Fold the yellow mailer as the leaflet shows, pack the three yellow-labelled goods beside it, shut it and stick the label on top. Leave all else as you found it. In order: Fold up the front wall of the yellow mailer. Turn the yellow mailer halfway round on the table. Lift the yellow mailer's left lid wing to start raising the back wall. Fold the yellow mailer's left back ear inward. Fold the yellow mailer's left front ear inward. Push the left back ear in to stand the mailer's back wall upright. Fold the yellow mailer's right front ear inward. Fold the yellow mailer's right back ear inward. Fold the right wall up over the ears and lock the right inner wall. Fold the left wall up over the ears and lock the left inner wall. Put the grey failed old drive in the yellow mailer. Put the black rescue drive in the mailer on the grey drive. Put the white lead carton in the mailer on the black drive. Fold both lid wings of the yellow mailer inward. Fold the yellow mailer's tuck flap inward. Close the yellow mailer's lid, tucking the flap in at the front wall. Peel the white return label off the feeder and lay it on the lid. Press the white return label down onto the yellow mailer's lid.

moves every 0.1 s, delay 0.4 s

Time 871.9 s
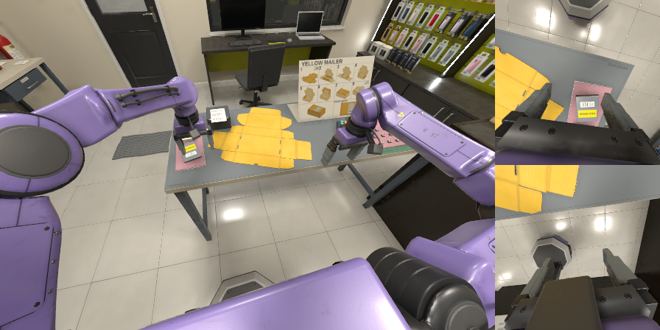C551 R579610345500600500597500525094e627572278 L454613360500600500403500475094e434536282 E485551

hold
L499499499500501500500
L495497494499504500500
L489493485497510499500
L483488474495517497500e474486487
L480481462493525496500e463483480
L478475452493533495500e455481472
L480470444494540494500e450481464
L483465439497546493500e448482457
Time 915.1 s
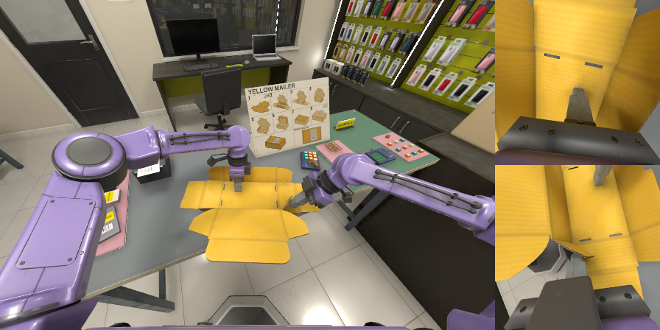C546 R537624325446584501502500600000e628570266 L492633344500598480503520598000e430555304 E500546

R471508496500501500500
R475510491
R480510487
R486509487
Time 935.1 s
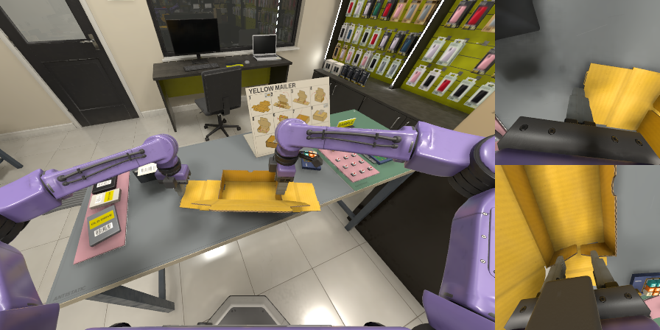C546 R529617338500600500503500600050e598546293 L439630340499600500600501500000e383569280 E500546

L505511501
L509504502
L511495502
L511488502
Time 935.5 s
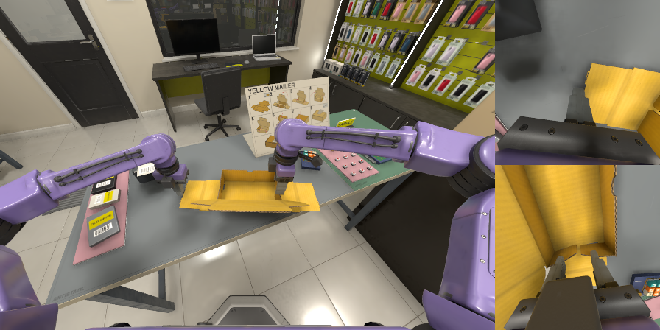C546 R528617338499600500503500600050e597546293 L437631340500600500600500500000e382569279 E500546

L514482502500500497500
L517480502500500494500e500498500
L520481502500500490500
L522483501499500486500
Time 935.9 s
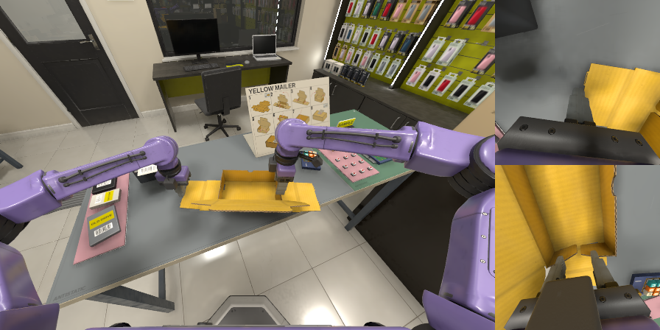C546 R529617338500600500503500600050e598546293 L439632340499600500600501501000e383569280 E500546

L526487501499500482500
L531491501499500480500
L533500501499499479500
L527504502499499481500
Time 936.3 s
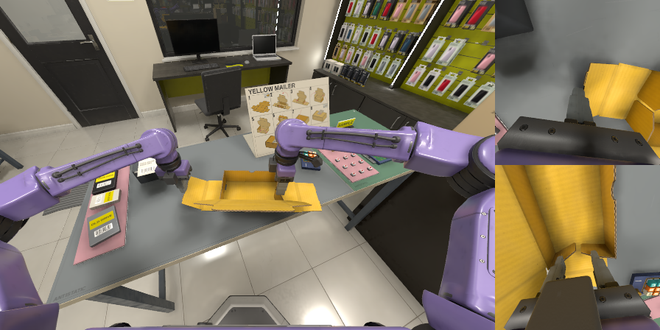C546 R529618338500600499503501600050e597546293 L443625340506600500600494500000e382568280 E500546

L517505501500499487500
L508503502500500493500
hold
hold
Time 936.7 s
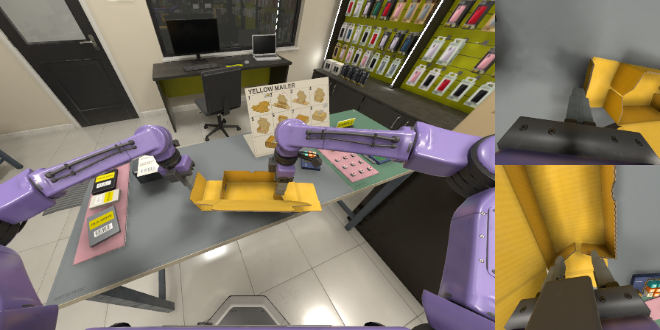C546 R528618338499600499503501600051e597546293 L453622340529596499596471500000e381570278 E500546

hold
L500511501500500497500
L498520501
L494528501499500506500
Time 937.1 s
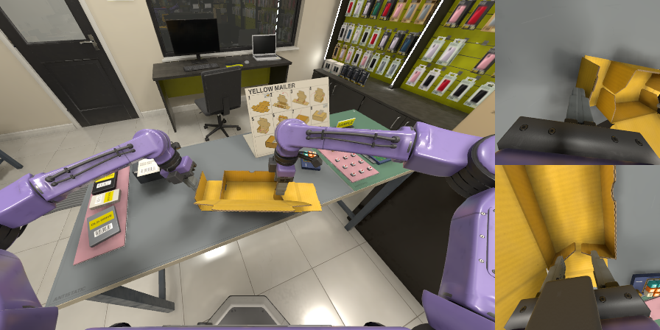C546 R528618338500600499503501600051e597546293 L455623340538593500593462500000e380572277 E500546

L493527502500500519500e511500515
L497523502500500530500e523491528
L502515502501500534500e530486534
L507507503501500526500
L512504503
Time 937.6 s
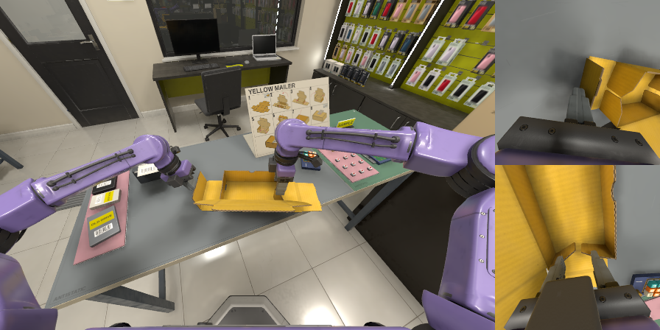C546 R528618338500600499503501600051e597546293 L454628340538592499592462500000e380574276 E500546

L511499502
L508494502
L506489502500500497500
L505487503500500494500
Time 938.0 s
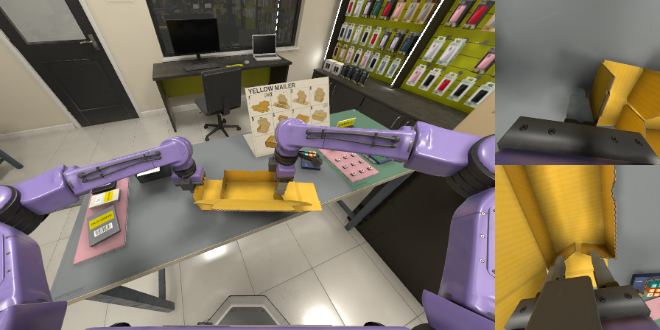C546 R528618338499600499503501600051e597546293 L454634340503600500600497500000e388570287 E500546

L507486503500500488500
L509484503499500484500
L513483502499500479500
L517483502499500477500
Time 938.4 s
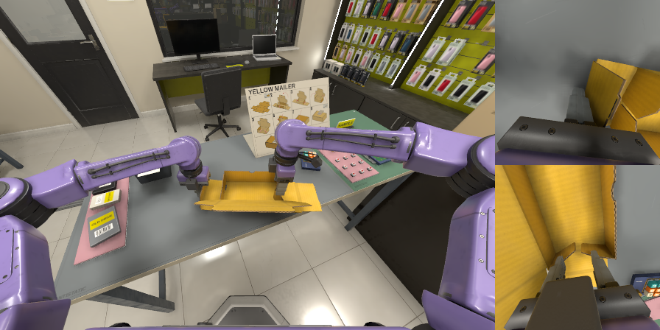C546 R528618338500600499503501600051e597546293 L457632340501600500600499500000e391568289 E500546

L521484501499499475500e487513486
L523485501499499476500e489514488
L523484501499500477500e491513490
L521482502500500479530e493510492
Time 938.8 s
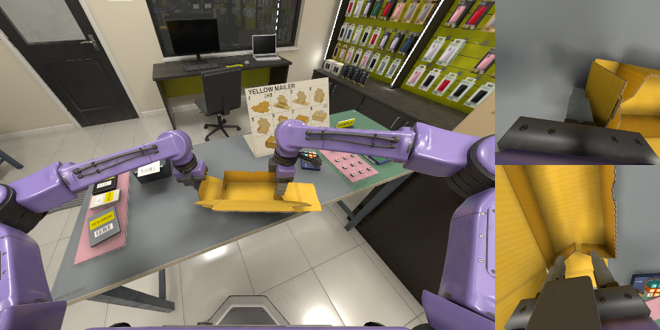C546 R528618338500600499503501600051e597546293 L459626340519598499598481500000e387569285 E500546

L513486502500500480500
L507492502499500481540
L505498502499500484525
R498512501500500500500 L509501502499500489500
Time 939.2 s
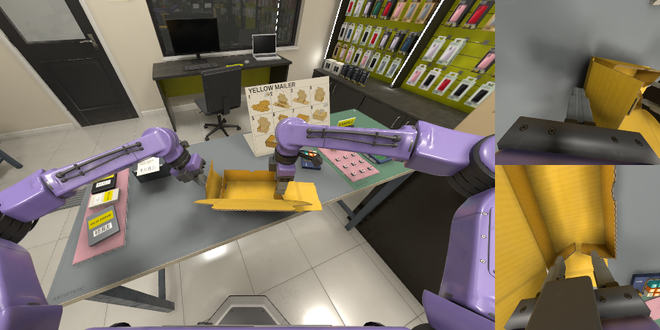C546 R528617338500600499503501600051e597546293 L467619339547588499588453501000e383572280 E500546

L521500502500500496500
L530501501500500504500
L529503502500500517500
L519506504501500529500
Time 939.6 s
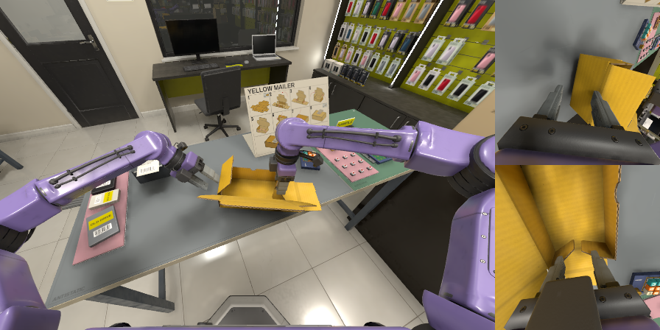C546 R529617338500600499503501600052e597546293 L470616340566575499575434500054e379577277 E500546

L508510508506497537500e537469534
L503512513512495539500
L500513517521493536500
L497515521528493531500
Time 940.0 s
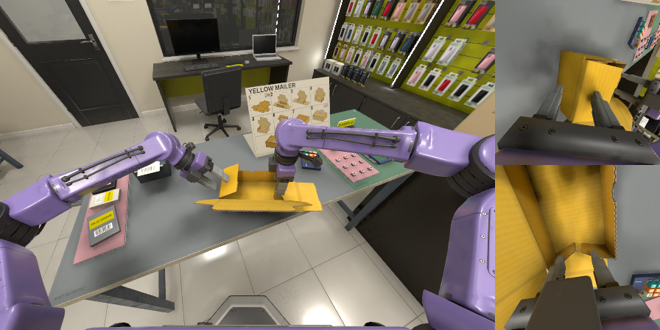C546 R528617338500600499503501600051e597546293 L479615339564577499577436500054e384575282 E500546

L494520522534494523500e515488508
L492524522535497516481e506502505
L491521515526499512500
R501511501500500499506 L491516508513500511469
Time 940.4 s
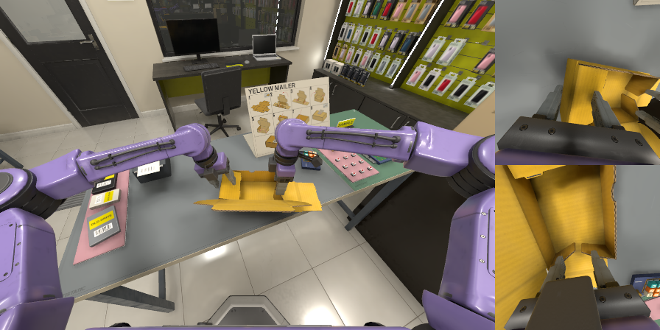C546 R528617338499600499503501600051e597546293 L481619343524596512597476499055e396564293 E500546

R501508501 L490508504504500510500
R502504501 L491504504500500509500
R501503500499499499500 L493501503499500507500
hold
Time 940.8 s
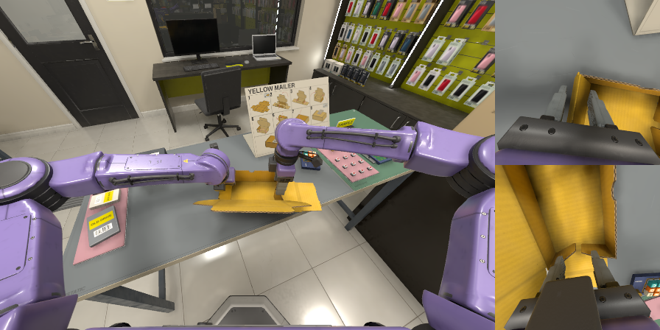C546 R528617338499600499503501600051e597546293 L479625349501586550600499500036e401562295 E500546

L497501502
hold
hold
hold
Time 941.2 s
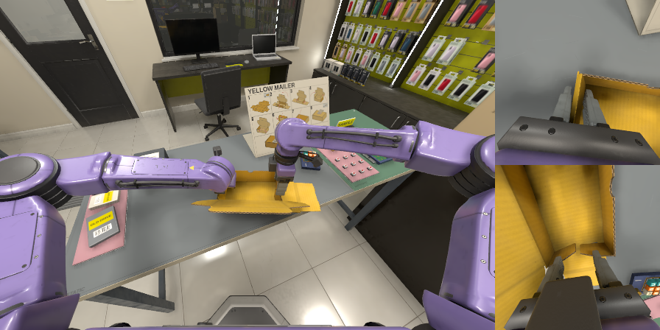C546 R528617338500600499504501600057e597546292 L477627349492584553600509499025e403560296 E500546

hold
L498501501500499501490
L497500501500499500490
L498500501500500500490
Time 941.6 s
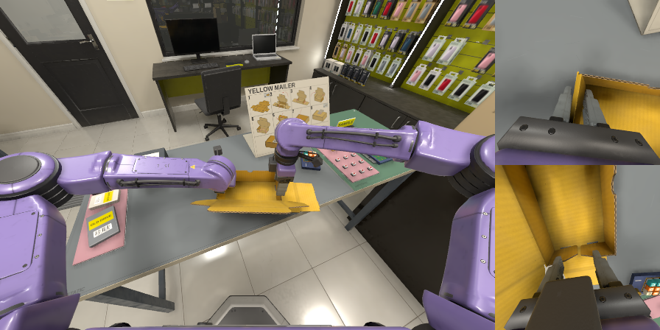C546 R528617337500600499503501600057e597546292 L477627349491584553599511499025e404560296 E500546

L497501501500500501490
L497501501500499502491
R500504501 L497504501500499503492
L498510502500499504493
L498517502500499504493
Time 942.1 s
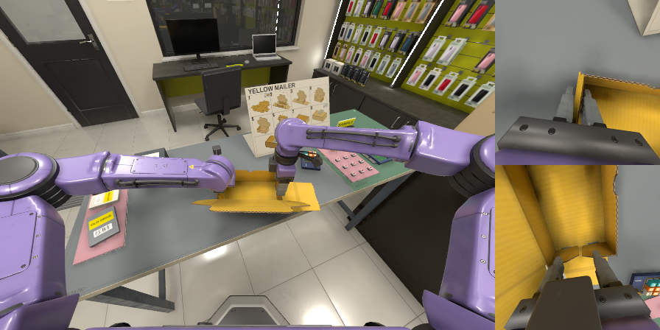C546 R528617337500600499503501600057e597546292 L476626349493584553600509499018e403560296 E500546

L498519501
L499520501499499505510e507507506
L499522501499499505507e509509507
L498519503
